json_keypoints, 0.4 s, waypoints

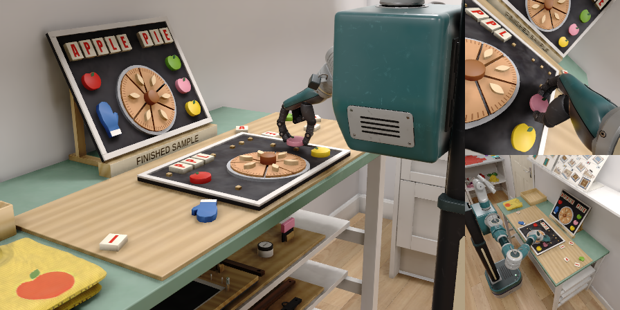R 415 -314 53, 5 -2 -100, 100 0 5, 35, tips 15 21 124, 24 71 125, 7 71 125, -10 42 56, -22 41 51. Base. Camera -315 965 480, 56 -77 -30, -81 -58 -2
{"arm": {"points": [408.6, -311.4, 172.4, 387.2, -313.8, 51.1, 442.4, -313.6, 54.0], "thumb": [14.9, 21.0, 124.1], "index": [23.9, 71.2, 125.5], "middle": [6.8, 71.3, 125.3], "ring": [-10.1, 42.2, 56.1], "little": [-21.8, 41.3, 51.0]}, "base": [0.0, 0.0, 0.000]}

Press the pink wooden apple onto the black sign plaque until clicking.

{"arm": {"points": [410.4, -315.6, 164.2, 393.3, -312.4, 43.7, 434.1, -311.9, 44.8], "thumb": [16.2, 41.1, 119.2], "index": [22.5, 60.0, 122.5], "middle": [5.5, 59.8, 121.3], "ring": [-10.5, 41.7, 56.7], "little": [-21.1, 40.4, 51.7]}, "base": [0.0, 0.1, 0.000]}
